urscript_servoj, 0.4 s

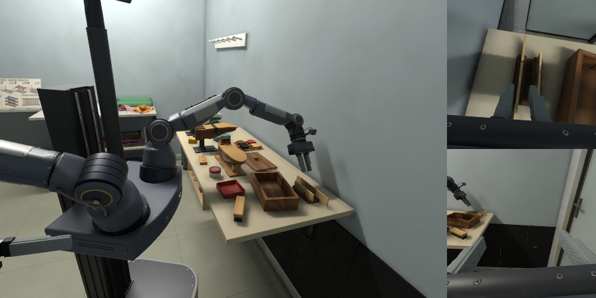R joints -17 -61 -77 107 19 75 68, 175 -480 1091, 91 42 -7, 42 -89 16, 110. L joints 11 59 -8 44 29 66 -88, 698 251 922, 28 -56 -78, -87 -49 4, 22. Torso joints 503. Base. Camera 418 -653 1358, -10 92 -38, 99 12 5
servoj([-0.2937, -1.0578, -1.3465, 1.8762, 0.3267, 1.3006, 1.1825]) # right
rq_move(0) # right
servoj([0.2003, 1.0355, -0.1465, 0.7764, 0.4996, 1.1605, -1.5273]) # left
rq_move(205) # left
set_torso([0.503])
set_base([0.000, 0.000, 0.0000])

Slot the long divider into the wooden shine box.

servoj([0.1928, 1.0847, -0.1455, 0.7295, 0.4795, 1.1498, -1.5622]) # left
set_base([0.000, 0.000, 0.0001])
